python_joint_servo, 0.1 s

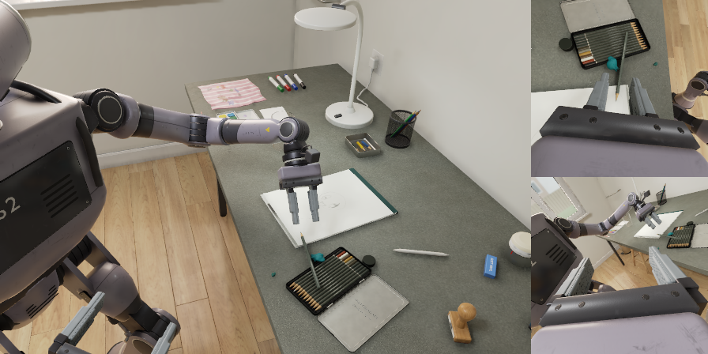R joints 46 28 -25 93 -58 82 -38, 431 -78 251, -24 96 -13, 94 20 -29, 94. L joints 19 54 -3 90 -91 77 -49, 495 385 76, 43 -55 -71, -79 -61 -1, 36. Torso joints 278. Camera 734 -274 737, -36 70 -61, 89 46 0
right.servo_j([0.799, 0.488, -0.438, 1.618, -1.019, 1.437, -0.672])
right.gripper.move(0.094)
left.servo_j([0.338, 0.950, -0.048, 1.573, -1.596, 1.350, -0.861])
left.gripper.move(0.036)
torso.move(0.278)

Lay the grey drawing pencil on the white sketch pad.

left.servo_j([0.340, 0.944, -0.054, 1.575, -1.604, 1.343, -0.856])
